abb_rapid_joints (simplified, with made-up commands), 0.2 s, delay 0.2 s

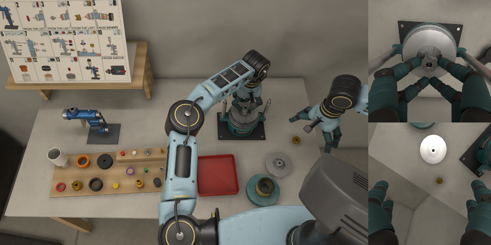R joints 105 52 -95 117 101 -91 28, 413 -169 215, 0 0 -100, 79 61 0, 112, tips 19 -72 128, 19 72 127, -19 72 128, -19 -72 128. L joints 96 6 -103 56 -78 83 142, 567 24 146, 0 0 -100, -4 100 0, 25, tips 18 20 131, 19 -21 131, -19 -7 129, -19 7 129. Torso joints 647. Base. Camera -10 200 1032, 49 5 -87, 2 -100 -4
T_ROB_R: MoveAbsJ [105.2,51.5,-95.3,117.3,101.1,-91.4,27.7], v10, fine, tool0;
T_ROB_R: g_MoveTo 111.7;
T_ROB_R: Set_thumb [18.7,-72.0,127.5];
T_ROB_R: Set_index [18.6,72.1,127.3];
T_ROB_R: Set_middle [-18.6,72.1,127.5];
T_ROB_R: Set_ring [-18.6,-72.0,127.7];
T_ROB_L: MoveAbsJ [96.3,5.8,-102.9,56.5,-78.0,82.9,141.7], v10, fine, tool0;
T_ROB_L: g_MoveTo 25.1;
T_ROB_L: Set_thumb [18.2,20.1,130.5];
T_ROB_L: Set_index [18.6,-21.3,131.2];
T_ROB_L: Set_middle [-18.6,-7.3,128.8];
T_ROB_L: Set_ring [-18.6,7.2,128.7];
Set_torso [646.7];
Set_base [0.0,0.0,0.0];

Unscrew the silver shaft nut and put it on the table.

T_ROB_R: MoveAbsJ [105.2,51.5,-95.3,117.2,101.1,-91.4,27.7], v10, fine, tool0;
T_ROB_R: g_MoveTo 111.4;
T_ROB_R: Set_thumb [18.9,-71.8,127.8];
T_ROB_R: Set_index [18.6,71.9,127.4];
T_ROB_R: Set_middle [-18.6,71.9,127.7];
T_ROB_R: Set_ring [-18.6,-72.4,127.4];
T_ROB_L: MoveAbsJ [95.0,6.2,-100.1,59.0,-80.7,84.2,78.7], v60, fine, tool0;
T_ROB_L: g_MoveTo 34.4;
T_ROB_L: Set_thumb [18.2,25.5,130.5];
T_ROB_L: Set_index [18.6,-24.9,131.1];
T_ROB_L: Set_middle [-18.6,-24.4,131.0];
T_ROB_L: Set_ring [-18.6,24.3,130.9];
Set_base [-0.1,-0.1,0.0];
